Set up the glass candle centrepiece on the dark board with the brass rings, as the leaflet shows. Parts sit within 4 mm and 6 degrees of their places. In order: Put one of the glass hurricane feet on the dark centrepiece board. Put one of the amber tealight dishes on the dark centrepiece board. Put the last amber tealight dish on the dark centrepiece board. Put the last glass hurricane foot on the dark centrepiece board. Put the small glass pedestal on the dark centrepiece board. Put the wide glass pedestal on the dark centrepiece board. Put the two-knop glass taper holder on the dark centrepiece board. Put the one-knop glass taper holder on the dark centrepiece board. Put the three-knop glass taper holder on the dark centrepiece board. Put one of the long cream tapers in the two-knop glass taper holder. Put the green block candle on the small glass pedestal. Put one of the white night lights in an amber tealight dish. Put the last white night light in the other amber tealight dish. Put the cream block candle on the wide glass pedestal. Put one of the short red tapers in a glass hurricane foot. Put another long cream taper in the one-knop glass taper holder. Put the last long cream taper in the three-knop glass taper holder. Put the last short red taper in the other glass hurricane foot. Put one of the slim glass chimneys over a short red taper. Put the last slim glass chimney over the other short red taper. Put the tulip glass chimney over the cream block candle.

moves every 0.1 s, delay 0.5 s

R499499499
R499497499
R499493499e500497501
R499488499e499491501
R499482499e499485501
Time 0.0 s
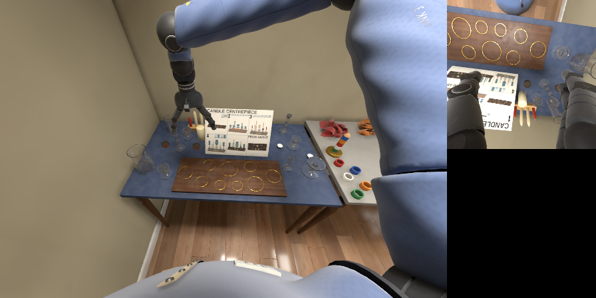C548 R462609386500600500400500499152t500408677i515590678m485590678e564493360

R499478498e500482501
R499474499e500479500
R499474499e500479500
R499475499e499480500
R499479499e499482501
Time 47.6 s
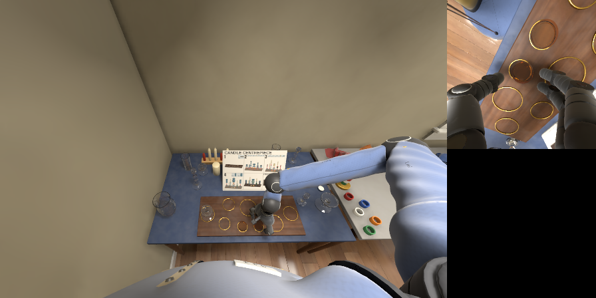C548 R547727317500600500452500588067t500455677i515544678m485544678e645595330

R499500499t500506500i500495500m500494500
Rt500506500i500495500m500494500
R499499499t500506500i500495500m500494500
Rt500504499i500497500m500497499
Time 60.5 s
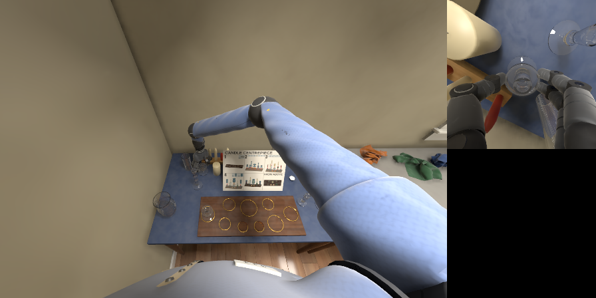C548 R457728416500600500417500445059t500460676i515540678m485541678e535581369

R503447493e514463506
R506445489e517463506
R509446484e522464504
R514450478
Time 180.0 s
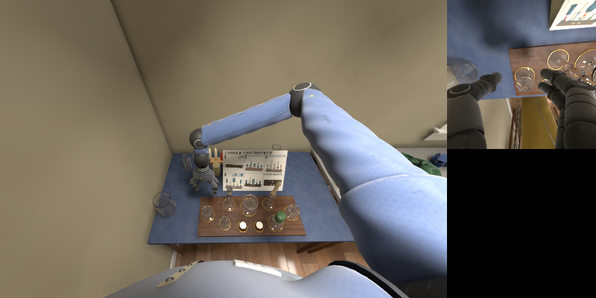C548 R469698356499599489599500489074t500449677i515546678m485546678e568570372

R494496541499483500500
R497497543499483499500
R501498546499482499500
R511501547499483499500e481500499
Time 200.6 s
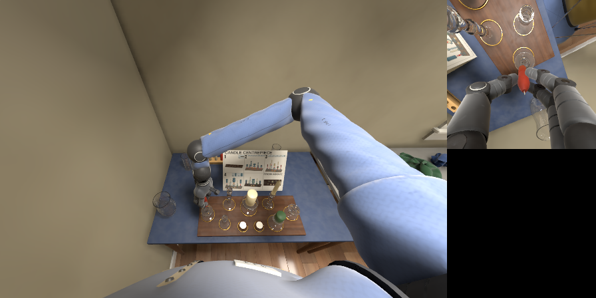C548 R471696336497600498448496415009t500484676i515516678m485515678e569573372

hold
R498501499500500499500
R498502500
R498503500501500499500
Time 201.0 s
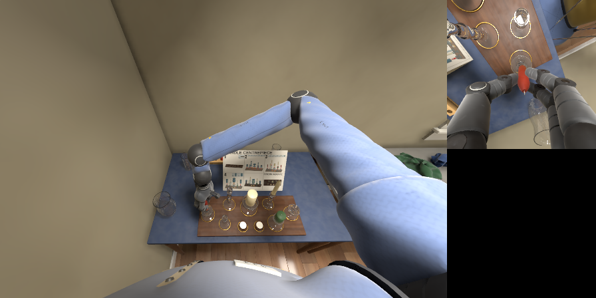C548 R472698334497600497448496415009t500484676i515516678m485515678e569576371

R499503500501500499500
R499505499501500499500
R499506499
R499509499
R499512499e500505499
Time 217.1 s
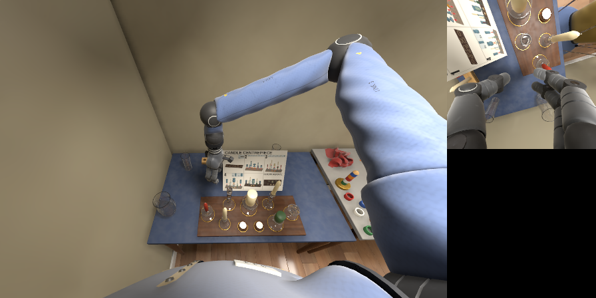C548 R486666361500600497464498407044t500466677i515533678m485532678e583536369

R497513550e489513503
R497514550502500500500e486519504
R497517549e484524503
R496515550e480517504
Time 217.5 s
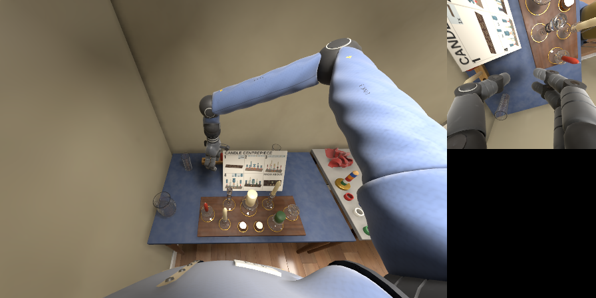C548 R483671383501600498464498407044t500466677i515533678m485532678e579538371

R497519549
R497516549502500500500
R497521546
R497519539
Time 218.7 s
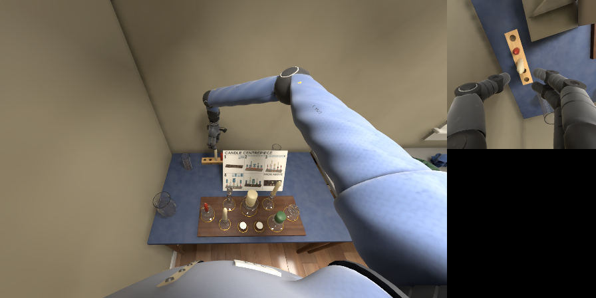C548 R481692439500600499464499407044t500466677i515533678m485532678e555558373

hold
R499506498t500508500i500491500m500491500
R500514498t500512500i500488500m500488500
R500524498500500499500t500512500i500488500m500487500
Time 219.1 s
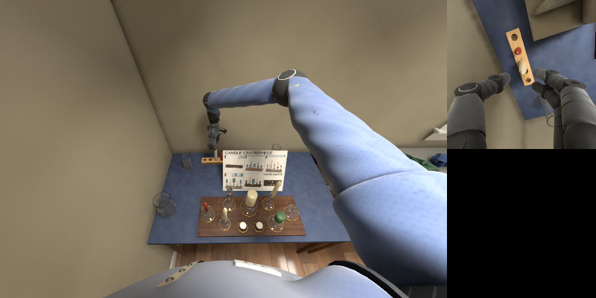C548 R481694440500600500464500407044t500466677i515533678m485532678e554559373

R500529499t500512500i500488500m500488500
R499530498t500503499i500497499m500497499e486522497
R500526498t500502500i500497500m500497500
R499518499t500502499i500498499m500497499
R499511498t500508498i500494498m500493498
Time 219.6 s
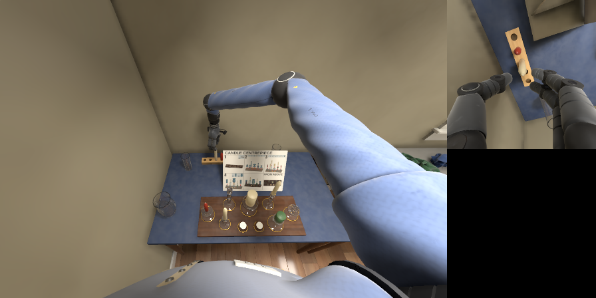C548 R481697440500600500464500407031t500472677i515526678m485526678e553562373

R499505498t500512496i500491497m500491497
Ri500491497m500492497
hold
hold
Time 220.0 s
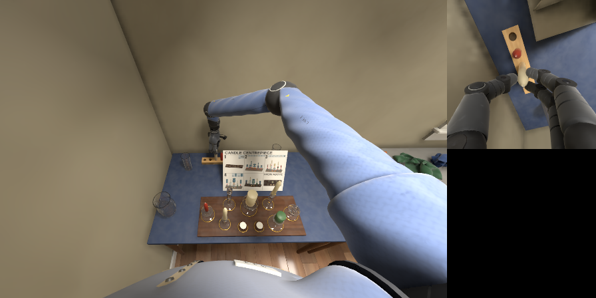C548 R481709440501600500464500407015t500481676i515518678m485517678e549569372

hold
R499495499
R499489499
R499481499
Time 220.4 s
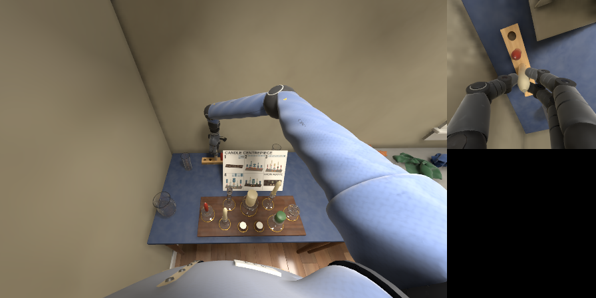C548 R481712440500600500464500407009t500483676i515516677m485514677e548572372

R499475498
R500467492
R501461485
R502458473e523471502
R502458463e527470500
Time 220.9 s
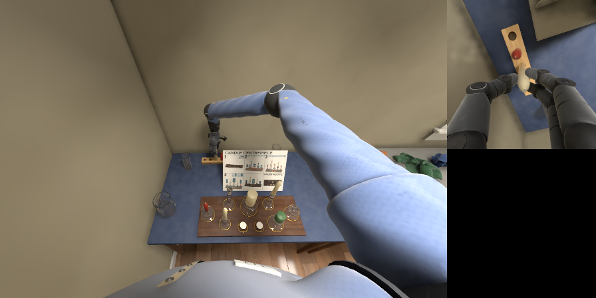C548 R481710440500600500464500407009t500483676i515516677m485514677e549570372

R503460458e528472499
R503463455e529475498
R503464454
R503465453498500500500
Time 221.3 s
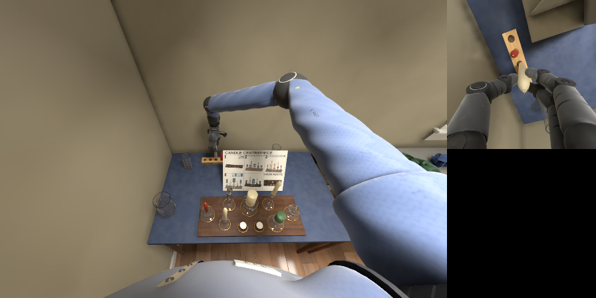C548 R481696436500600501464501407009t500483676i515516677m485514677e555561373

R504466453
R507467453
R508466453498500500500e522481494
R509466454e522479493
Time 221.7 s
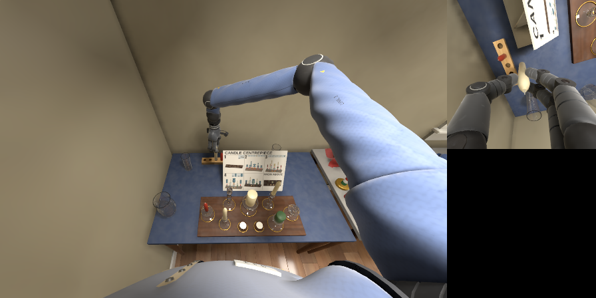C548 R483680419500600501464501407009t500483676i515516677m485514677e568548373

R510469452e523480492
R512474450498500500500
R514478449
R515482448
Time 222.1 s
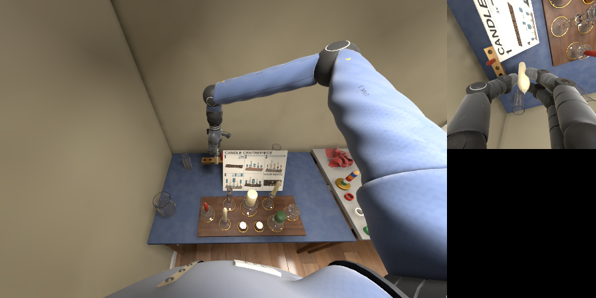C548 R486666400500600501464501407009t500483676i515516677m485514677e580539370

R516487446e516482492
R516491447498500499500e510474492
R513497454e508483494
R509505465e508499497
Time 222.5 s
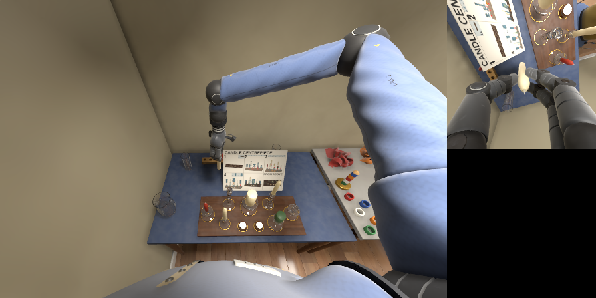C548 R490654380499600500464500407009t500483676i515516677m485514677e590530367

R505508479
R502508489
R500506496
R499503498499500500500
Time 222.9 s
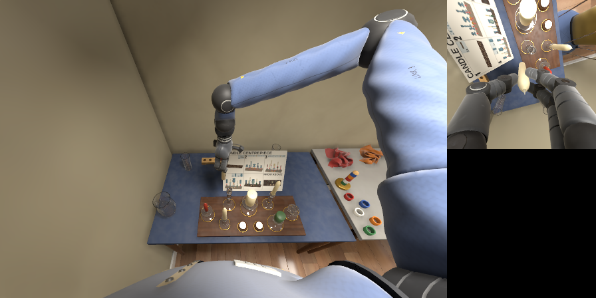C548 R497650359499600500464500407009t500483676i515516677m485514677e596523364

R499500498
hold
hold
hold
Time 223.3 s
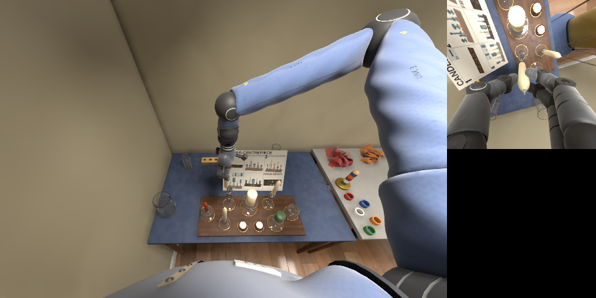C548 R500653352500600499464499407009t500483676i515516677m485514677e597523363

R500501499
R501503499
R504504498
R506503497
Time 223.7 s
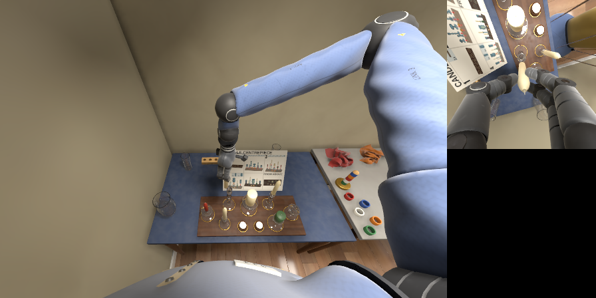C548 R500653351499600498464498407009t500483676i515516677m485514677e598524364

R508503496500500499500
R507503495
R505504496
R502504497
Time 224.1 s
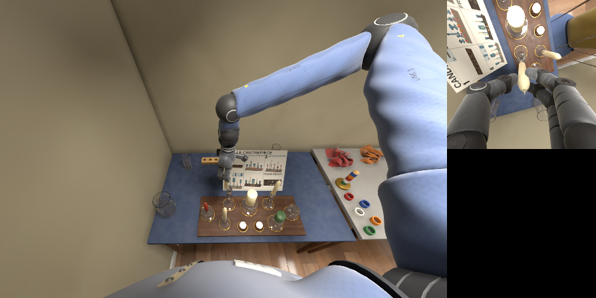C548 R500655351499600498464498407009t500483676i515516677m485514677e598525364

R500505498
R499506499
R499509499
R499511499
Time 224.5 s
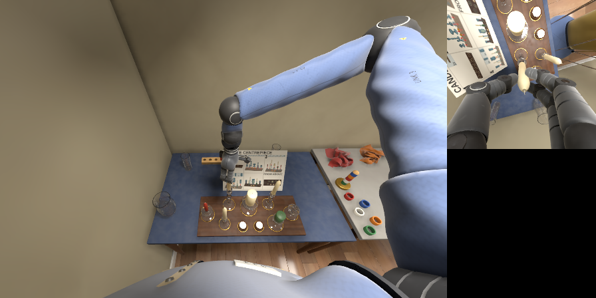C548 R504656350500600498464498407009t500483676i515516677m485514677e600526363

R499511499
R499509499e499505501
R499505499501500500500e499503500
R498502499
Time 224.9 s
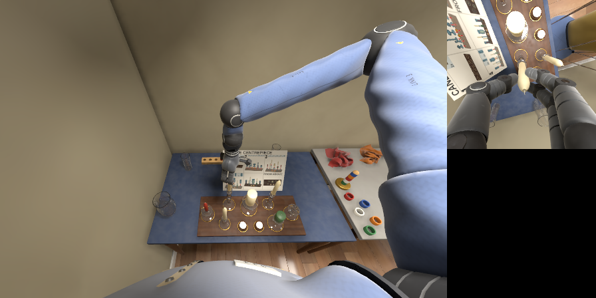C548 R504659350500600498464498407009t500483676i515516677m485514677e601528363

hold
hold
Rt500508497i500493498m500495499
Rt500503499i500498499m500498499
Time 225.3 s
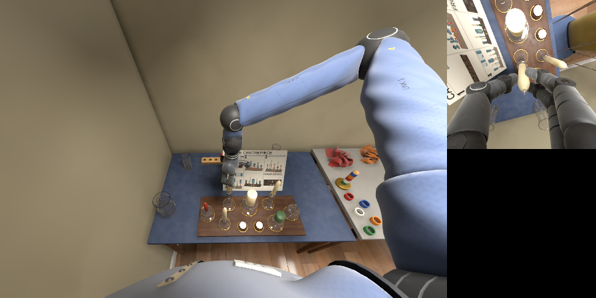C548 R504664350500600498464498407009t500483676i515516677m485514677e600532364

Rt500499500i500501500m500501500
Rt500498500i500502500m500502500
Rt500496500i500503500m500503500
R499500498t500496500i500504500m500504500
Rt500487500i500513500m500514500
Rt500487500i500513500m500515500
Rt500490500
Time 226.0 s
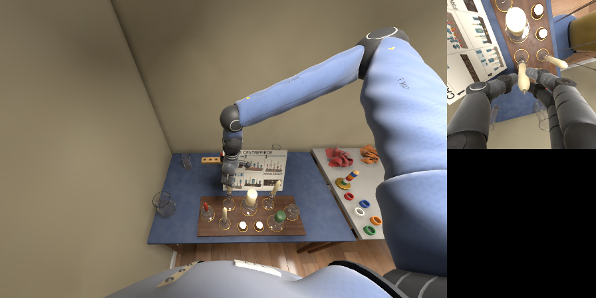C548 R504664350500600499464499407011t500483676i515517678m485515678e600531364

hold
hold
hold
R499498499
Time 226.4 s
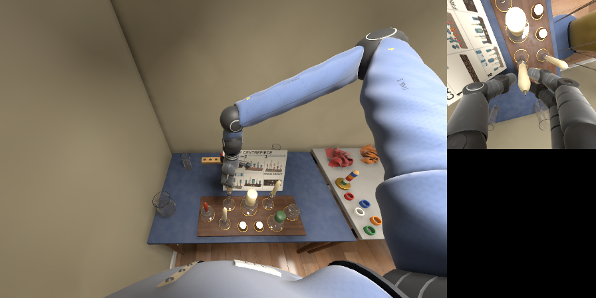C548 R504664350500600498464499407023t500476676i515523678m485521678e600532364

R499491499
R499483499
R499473499
R498465501
R495461510e504473493
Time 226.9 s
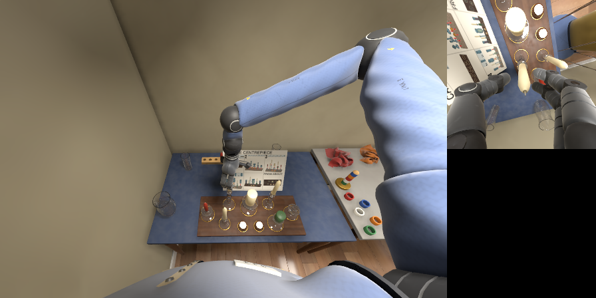C548 R504664350500600499464499407044t500466676i515532678m485533678e600532364

R492465523e500474494
R488477537e495483497
R485490546
R484502550
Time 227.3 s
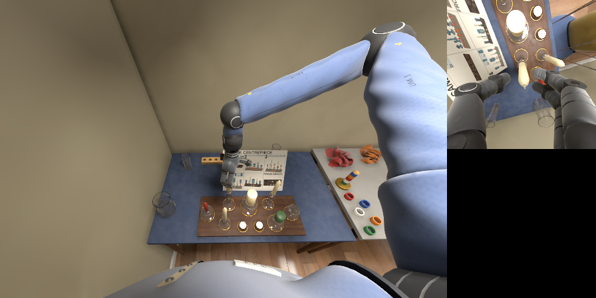C548 R504658350500600499464499407044t500466676i515533678m485533678e601527363

R484510550
R484519547e481514510
R484524544
R484528543502500500500
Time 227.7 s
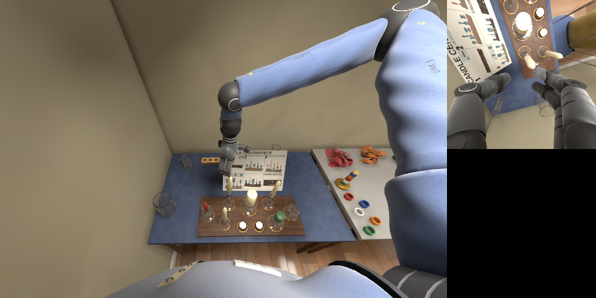C548 R502645359500600499464499407044t500466676i515533678m485533678e600518361

R485531541
R486531541
R486531541502500500500e475522509
R486531542e473521508
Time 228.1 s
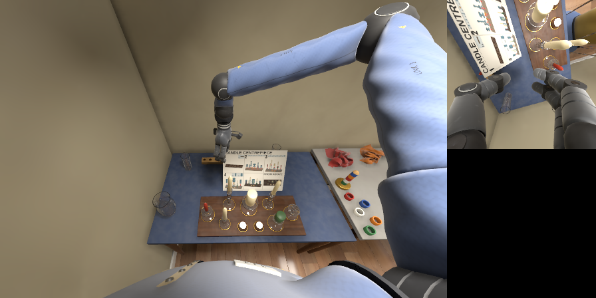C548 R496649380500600497464498407044t500466676i515533678m485533678e593521364

R488530542
R491532542502500500500
R496533541
R502536539
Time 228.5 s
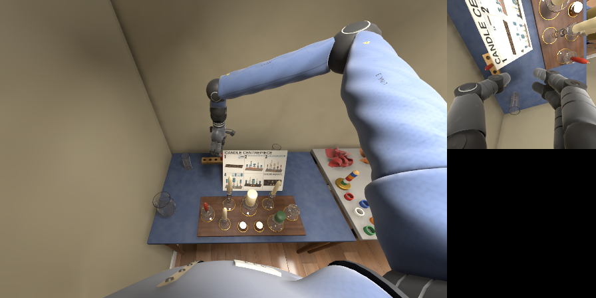C548 R490661398500600498464498407044t500466676i515533678m485533678e583530369

R507538537
R511540534e484531502
R514540530502500500500e484532501
R512537522e487530499
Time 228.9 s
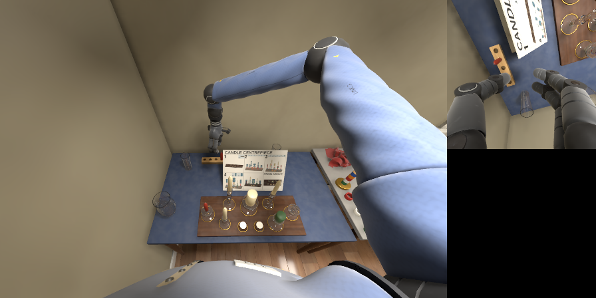C548 R485674416500600498464498407044t500466676i515533678m485533678e571539372

R509530515
R505525506502500500500
R503516502
R501508500
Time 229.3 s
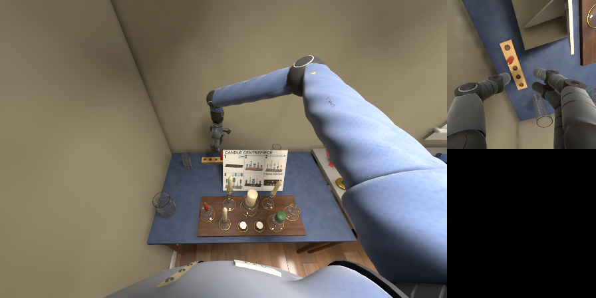C548 R488689433500600498464498407044t500466676i515533678m485533678e563550373

hold
R499500499
hold
hold
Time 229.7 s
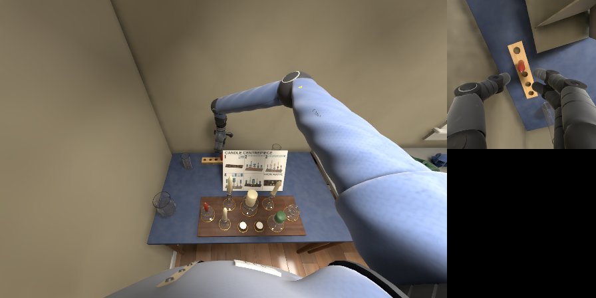C548 R492704440500600499464499407044t500466676i515533678m485533678e559561373

hold
R500506498t500508500i500492500m500492500
R500514498t500511500i500489500m500489500
R500523498t500511500i500489500m500489500
R499527499t500511500i500489500m500489500
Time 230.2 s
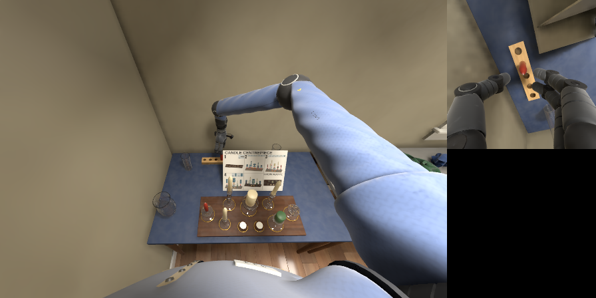C548 R492706441500600500464500407044t500466676i515533678m485533678e559563373

R499530498t500501500i500499500m500499500
R499526499t500504499i500497499m500497499
R500519498t500504500i500495500m500496500
R500510498t500504500i500496500m500496500
R500504499t500498501i500500501m500500501
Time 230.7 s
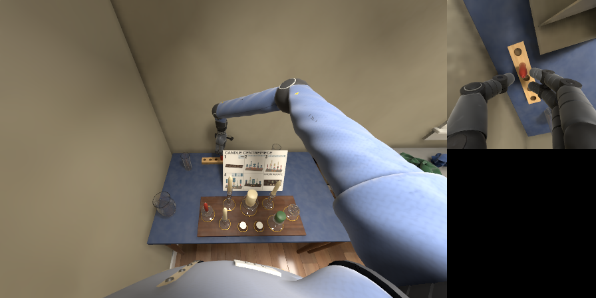C548 R493712441500600500464500407025t500476676i515523678m485524678e557567373

Rt500503498i500499499m500499499
Rt500508497i500496498m500495498
Rt500511495i500493497m500493497
Rm500493497
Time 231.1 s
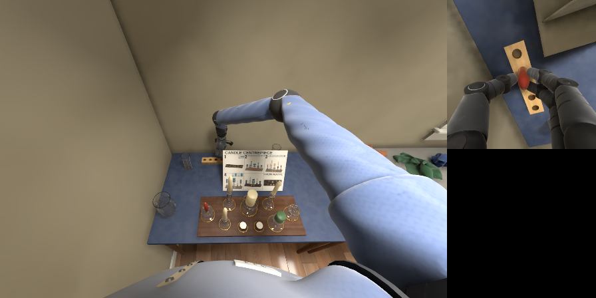C548 R493723440500600500464500407014t500482676i515518677m485519677e554576371

Rt500509497i500493498m500491497
hold
hold
R499494499
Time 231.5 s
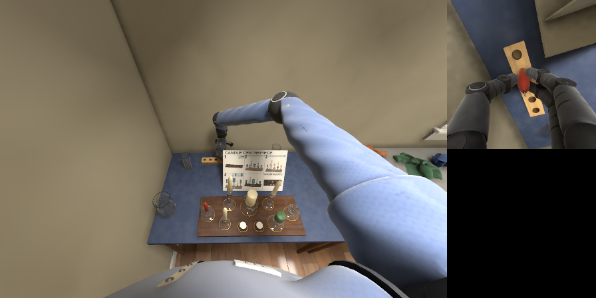C548 R493725441500600500464500407012t500483676i515516677m485518678e553577371

R499488499
R499481499
R501475498
R507466497
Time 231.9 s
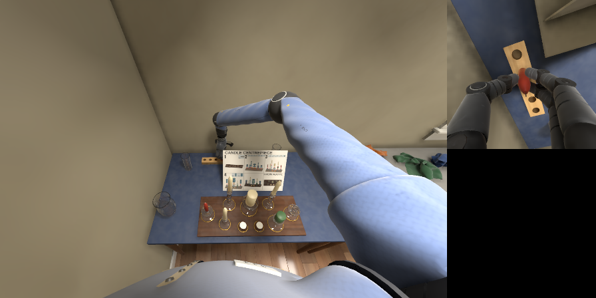C548 R493725440500600500464500407010t500484676i515516677m485517677e554577371

R514458496
R523455493
R531454491
R535454491
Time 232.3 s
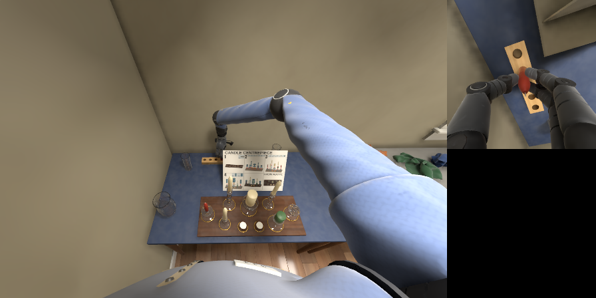C548 R493721440500600500464500407010t500484676i515516677m485517677e555574372

R536456490
R536457489
R536457488e535470491
R537457487
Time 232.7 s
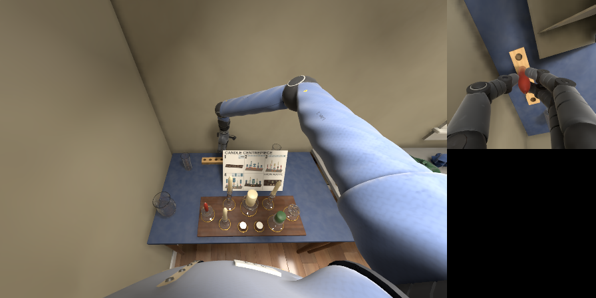C548 R499705439500600501464501407010t500484676i515516677m485517677e566562372

R537458485498500500500
R537460483
R536460482
R536462478e538476480
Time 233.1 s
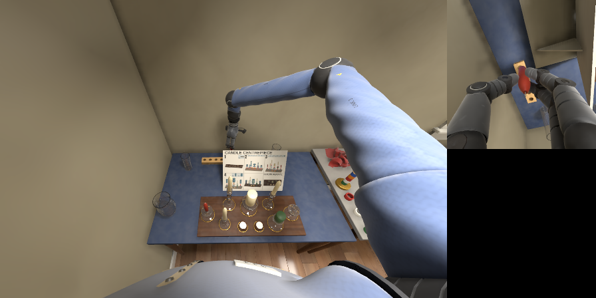C548 R513687435500600501464501407010t500484676i515516677m485517677e585548370

R536464473e537475478
R535471466498500500500
R534478461
R535490458
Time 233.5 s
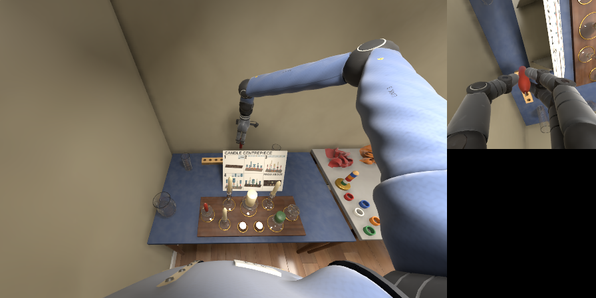C548 R529671429500600500464500407010t500484676i515516677m485517677e602536363

R536498458
R537506457498500500500e540504472
R536510458e539506471
R535514458e537510471
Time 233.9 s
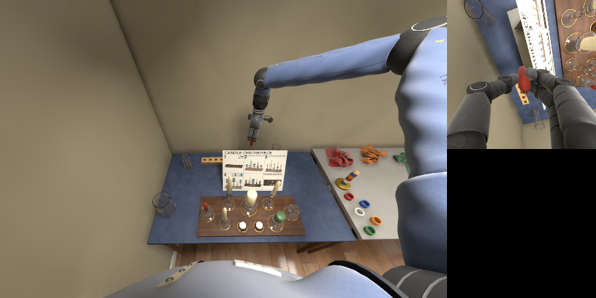C548 R544656419499600500464500407010t500484676i515516677m485517677e619525353

R533518458e534513472
R531520457499500500500e533515471
R529521457e536525468
R527522456499500500500e536533466
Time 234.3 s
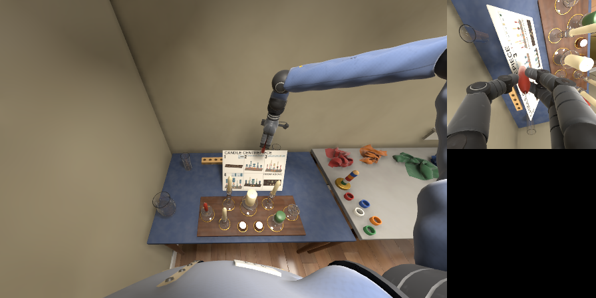C548 R559655401499600499464499407010t500484676i515516677m485517677e638524341

R526524456498500500500e532529467
R525525456e530523466
R523525456e531529462
R522526455e529532460
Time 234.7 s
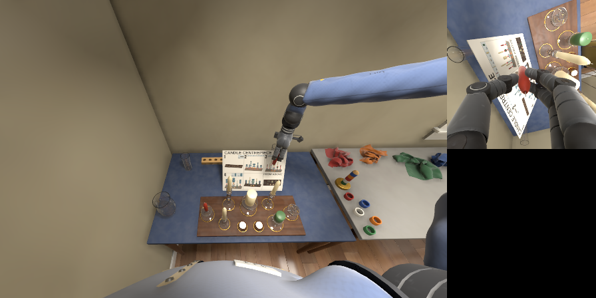C548 R573662384499600498464498407010t500484676i515516677m485517677e652528329

R522527455e525525462
R521529457e521519464
R519529460
R516529465
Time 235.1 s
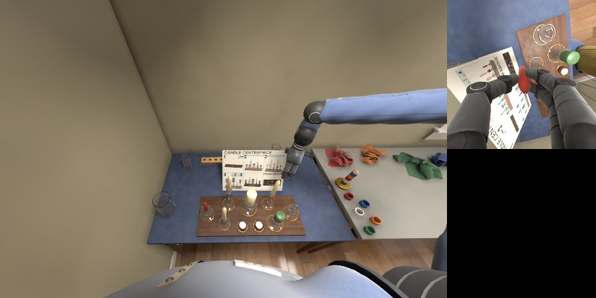C548 R585673366498600497464496407010t500484676i515516677m485517677e666539315

R512522473e515521470
R508519482e510518479
R504514489e506511488
R501507496e502503496
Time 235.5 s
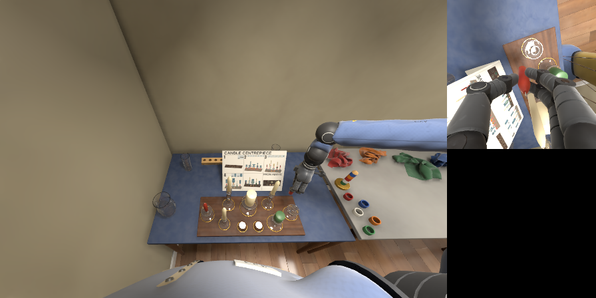C548 R594686349498600496464496407010t500484676i515516677m485517677e676550300

R499504498e501502498
Re501501498
hold
R499499498
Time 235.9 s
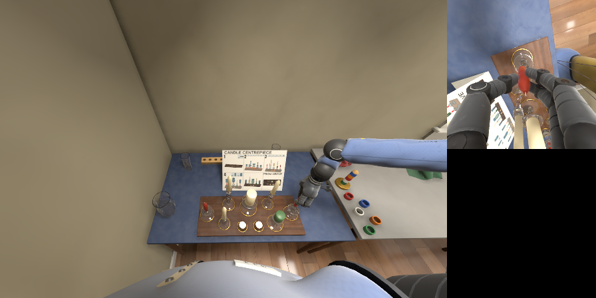C548 R600696337498600496464496407010t500484676i515516677m485517677e681557290

hold
hold
hold
R498499499
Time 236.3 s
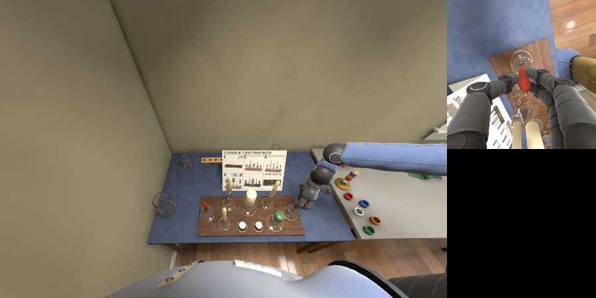C548 R600699336499600496464496407010t500484676i515516677m485517677e681559289

R498501499501500500500
R497502498
R498502498
R498503499
R499506499
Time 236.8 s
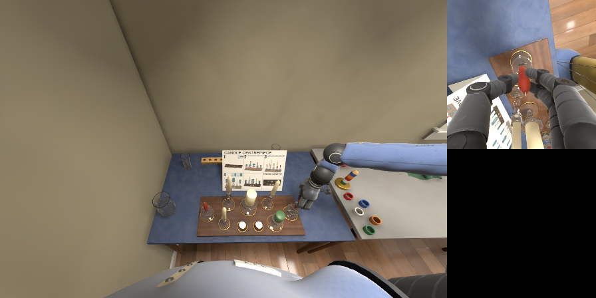C548 R600699336498600496464496407010t500484676i515516677m485517677e681559289

R499509499
R499511499
R499511499
R499509499
